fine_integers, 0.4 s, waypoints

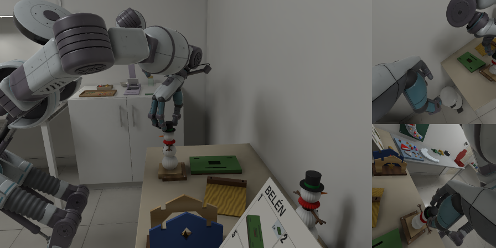R 606 -281 200, 0 0 -100, -82 -57 0, 36, tips 22 30 153, 34 86 154, 9 86 154. L 587 24 323, 0 1 -100, -99 12 0, 41, tips 22 -16 147, 22 -101 148, 9 -54 93. Base. Camera 549 -1213 522, 12 94 -33, 99 -13 -1
60645,-28071,20049,-27868,14484,12,3620,2180,2970,15296,3400,8641,15449,941,8618,15404,58679,2354,32306,-20821,23446,42,4138,2178,-1553,14654,2167,-10060,14840,850,-5402,9280,0,0,0

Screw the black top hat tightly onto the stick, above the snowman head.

60718,-28074,20036,-27878,14542,-32,3461,2184,3125,15297,3399,8447,15449,941,8464,15405,58696,2324,32294,-20823,23447,45,4123,2171,-1522,14656,2169,-10079,14842,852,-5403,9293,13,-5,-3
